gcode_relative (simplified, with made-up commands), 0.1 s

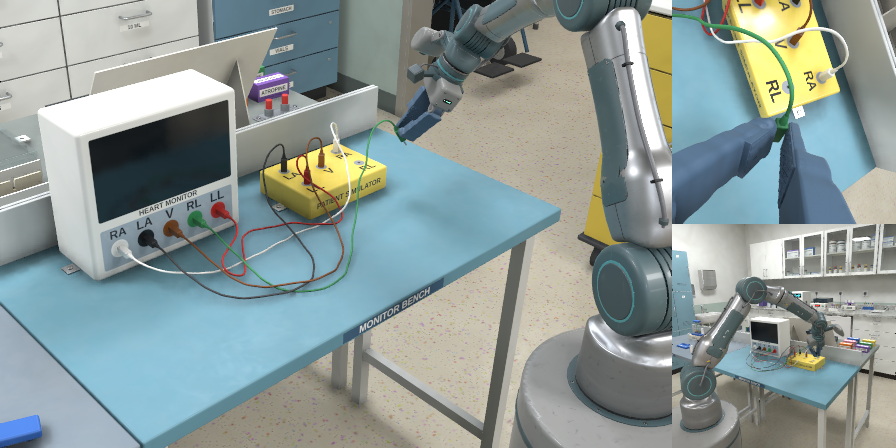R 694 -9 127, 36 36 -86, 91 -33 24, 10. Base. Camera -603 820 805, 76 -40 -50, -45 -89 3

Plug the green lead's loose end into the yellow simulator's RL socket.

G91 G1 X6.1 Y8.5 Z1.1 A3.7 B-0.6 C-1.5 S0.0
